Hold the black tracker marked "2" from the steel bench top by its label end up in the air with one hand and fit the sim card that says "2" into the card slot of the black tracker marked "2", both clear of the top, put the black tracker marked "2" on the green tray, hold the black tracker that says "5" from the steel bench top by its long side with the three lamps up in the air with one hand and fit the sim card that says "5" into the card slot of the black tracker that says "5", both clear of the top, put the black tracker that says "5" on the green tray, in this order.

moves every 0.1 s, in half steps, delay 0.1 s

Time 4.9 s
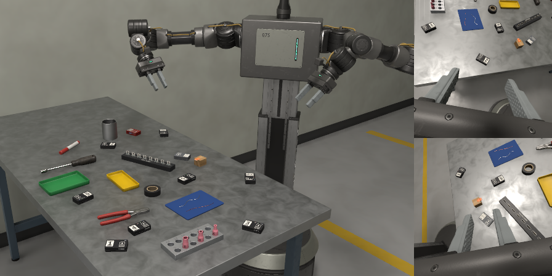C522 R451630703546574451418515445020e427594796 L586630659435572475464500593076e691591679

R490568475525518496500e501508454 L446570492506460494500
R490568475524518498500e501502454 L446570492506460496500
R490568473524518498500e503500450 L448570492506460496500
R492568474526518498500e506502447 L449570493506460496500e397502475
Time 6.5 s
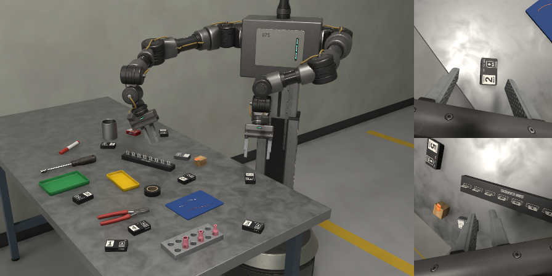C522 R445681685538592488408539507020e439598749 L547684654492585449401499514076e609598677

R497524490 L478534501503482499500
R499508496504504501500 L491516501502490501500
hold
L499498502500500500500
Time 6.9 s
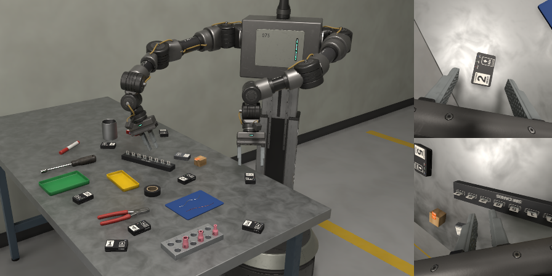C522 R444685683538592491409539513020e445599741 L542690654499587450400500502076e598604684

R500500500
hold
hold
R502498501499494502524 L500506500500500500482
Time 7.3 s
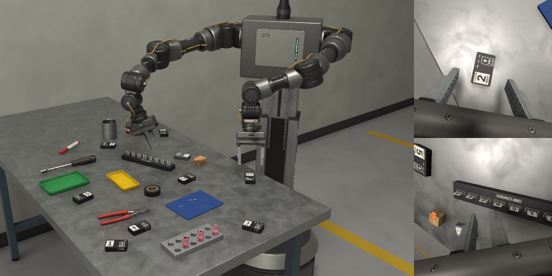C522 R444685683538592491409539513020e445599740 L542690654499587450400500502076e598604684

R502494501499488504500 L502512501
R503490499498480506500 L502524501
R501488498497474509500 L500534500
R501488498496468511500 L498540499
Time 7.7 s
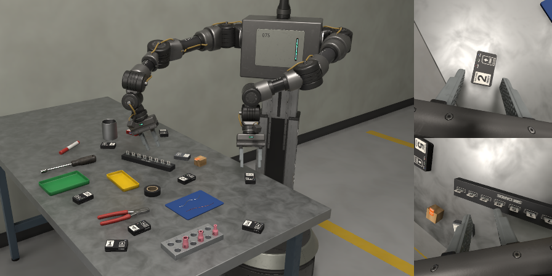C522 R445684683535593495406535502044e446597739 L542694654499587450400500502058e597607685

R500488500496464511500 L500538500
R501488498496462511500 L500532500
R501490498494464513500 L500522500
R501494498494464513500 L500512500
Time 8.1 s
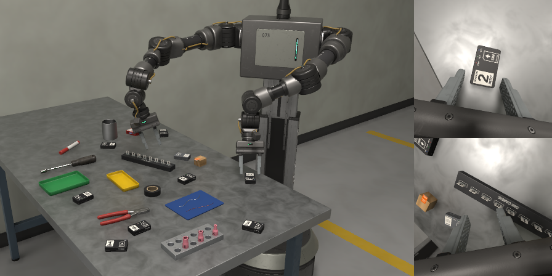C522 R444682683529596499406529480044e448594737 L542700654499587450400500502058e597610686

R500498500495464513500 L501506503
R501500498496464511500
R501498496496464511500 L500500500500500500460
R501500496495464513500 L501500498500500500460
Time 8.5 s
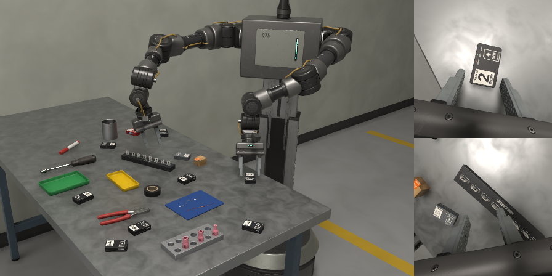C522 R444682682520598502413519454044e448591736 L542701654499587450400500502058e597612687

R501500496495464513500 L500500500500500500460
R501502498495464513500 L502500501500500500460
R501504498496464511500 L502498501500500500460
R501508498496464511500
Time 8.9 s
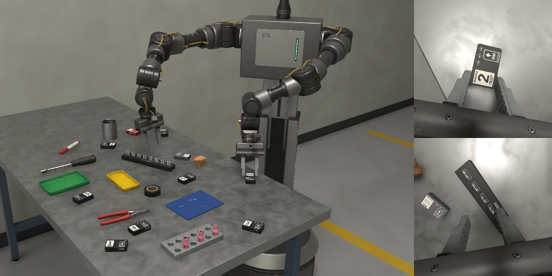C522 R444682682511599503426510433044e449589735 L542701654499587450400500502039e597612687

R499510496494464513500
R499512496494466513500 L500500500
R499510496496468511500
R501508496497476508500
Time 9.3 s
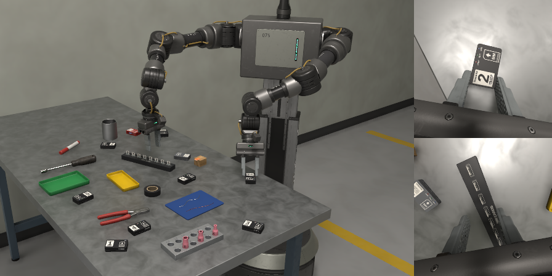C522 R444684681503600501443502418044e448588735 L542701654499587450400500502039e597612687

R501504496498484506500
hold
hold
R501500503500500500500
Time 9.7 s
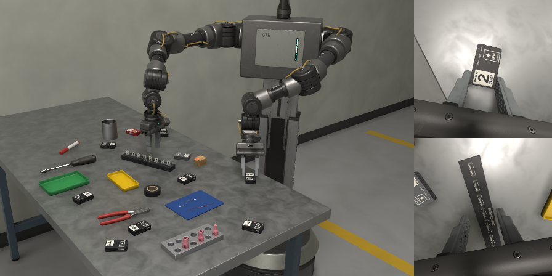C522 R444685680500600500449500414044e449588735 L542701654499587450400500502039e597612687

hold
hold
R505508498500500500471 L500494500
R510520495 L500486500
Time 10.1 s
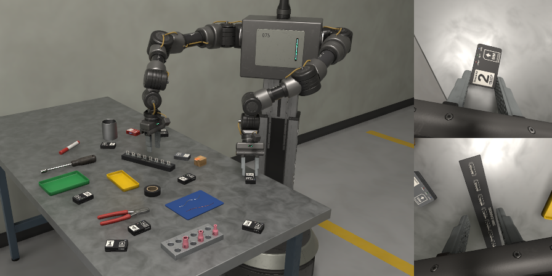C522 R445686680500600500449500414044e449588735 L542701654499587450400500502039e597611687

R515536495 L500474500
R517546495 L500464500
R511548498 L500458500
R505540498 L502458501
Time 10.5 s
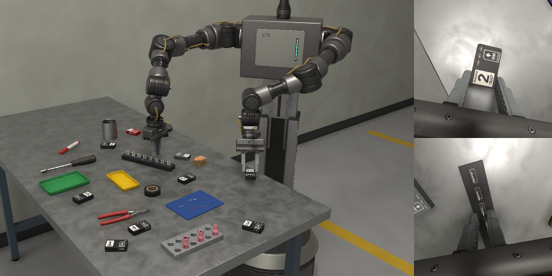C522 R447694679500600500449500414015e451594732 L542695654499587450400500502039e597608685

R501526498 L502468501
R500512500 L500478500
hold
L500496500
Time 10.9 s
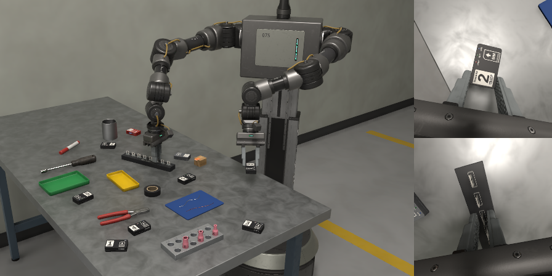C522 R447697679500600500449500414015e452596732 L542690654499587450400500502039e598605684

hold
R500500500500500500485
hold
hold
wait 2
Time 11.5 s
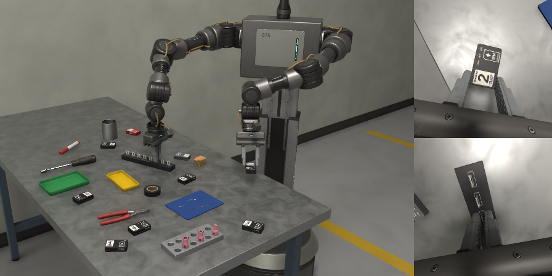C522 R447697679500600500449500414000e452596732 L542690654499587450400500502039e598605684

hold
R502498501
R502494501
R500490500
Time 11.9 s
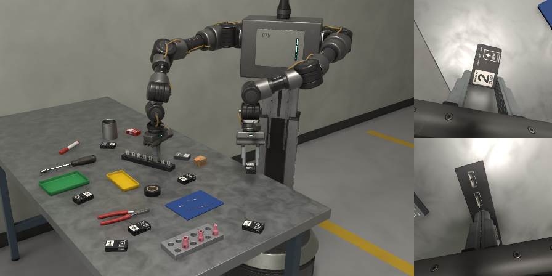C522 R447697679500600500449500414000e452596732 L542690654499587450400500502039e598605684

R500488500
R500484500
R502482501
R500484500
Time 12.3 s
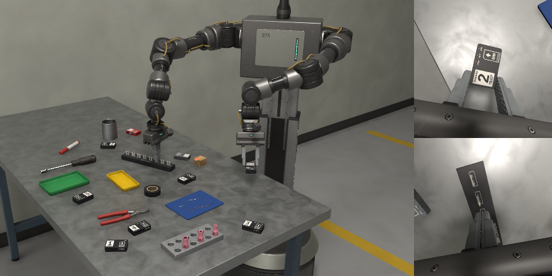C522 R447695679500600500449500414000e451594732 L542690654499587450400500502039e598605684

hold
hold
hold
hold
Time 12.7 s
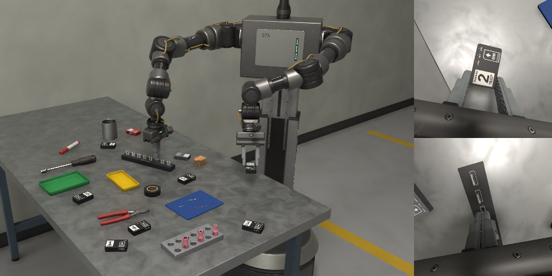C522 R447693679500600500449500414000e451593732 L542690654499587450400500502039e598605684

hold
hold
R501490503 L503496503501502503500
R502478501498498499500 L506490506505504504500
